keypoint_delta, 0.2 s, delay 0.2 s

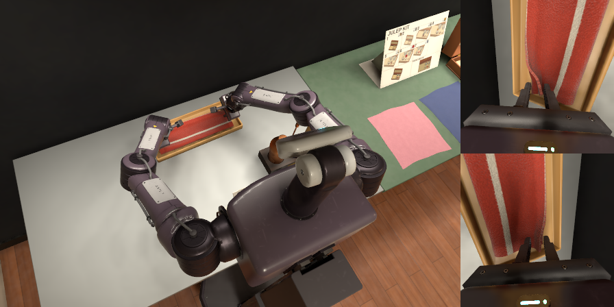R 48 1220 878, -20 90 39, -41 -43 80, 25. L -241 1220 726, -20 90 38, 41 43 -80, 26. Base. Camera 1260, 5 88 47, 100 -6 0

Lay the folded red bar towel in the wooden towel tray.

R503477507501502497497498504 L492477502503503496499499503 B500500500
